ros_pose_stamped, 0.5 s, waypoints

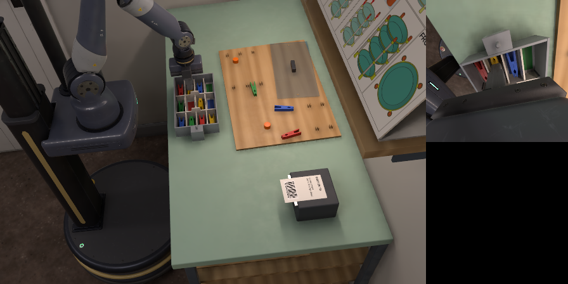R 374 102 869, 1 0 -100, 100 0 1, 0. Base. Camera 458 -1029 1922, -1 63 -77, 99 -8 -8
pose: {position: {x: 0.3741, y: 0.1024, z: 0.8689}, orientation: {x: 0.709, y: 0.706, z: 0.002, w: 0.001}}
gripper: {position: 0.0000}
base: {forward: 0.0000, left: 0.0000, turn_left: 0.000}

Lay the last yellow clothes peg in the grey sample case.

pose: {position: {x: 0.3742, y: 0.0971, z: 0.8667}, orientation: {x: 0.708, y: 0.706, z: 0.002, w: 0.002}}
gripper: {position: 0.0014}
base: {forward: 0.0000, left: -0.0003, turn_left: 0.000}
